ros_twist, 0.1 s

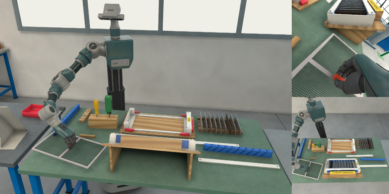R 608 -373 54, 0 -1 -100, 55 84 0, 7, tips 16 42 124, 22 64 127, 4 63 126, -12 72 122, -28 74 109. Base. Camera 1862 -248 926, -87 23 -43, 25 97 0

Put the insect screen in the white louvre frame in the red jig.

twist: {linear: {x: -0.001, y: -0.001, z: 0.076}, angular: {x: 0.00, y: 0.00, z: 0.00}}
gripper: {position: 0.000}
thumb: {thumb_x: 0.000, thumb_y: 0.000, thumb_z: 0.000}
index: {index_x: 0.000, index_y: 0.000, index_z: 0.000}
middle: {middle_x: 0.000, middle_y: 0.000, middle_z: 0.000}
ring: {ring_x: 0.000, ring_y: 0.000, ring_z: 0.000}
little: {little_x: 0.000, little_y: 0.000, little_z: 0.000}
cmd_vel: {linear: {x: 0.000, y: 0.000}, angular: {z: 0.00}}
